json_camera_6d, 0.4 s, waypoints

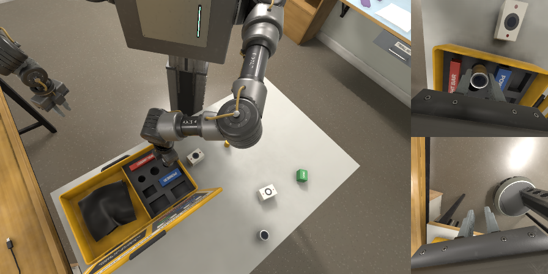R -567 -105 827, -8 47 88, 40 -79 46, 24. L -156 90 837, -9 47 88, 59 73 -33, 35. Camera 875, 9 -47 -88
{"right": {"position": [-0.567, -0.105, 0.827], "rotation": [-0.915, -0.385, 0.122, 0.396, -0.793, 0.464], "gripper": 0.024}, "left": {"position": [-0.156, 0.090, 0.837], "rotation": [0.799, -0.495, 0.342, 0.595, 0.731, -0.333], "gripper": 0.035}}

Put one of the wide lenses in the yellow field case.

{"right": {"position": [-0.567, -0.105, 0.827], "rotation": [-0.915, -0.385, 0.122, 0.396, -0.793, 0.464], "gripper": 0.024}, "left": {"position": [-0.157, 0.092, 0.841], "rotation": [0.799, -0.495, 0.342, 0.595, 0.731, -0.333], "gripper": 0.000}}
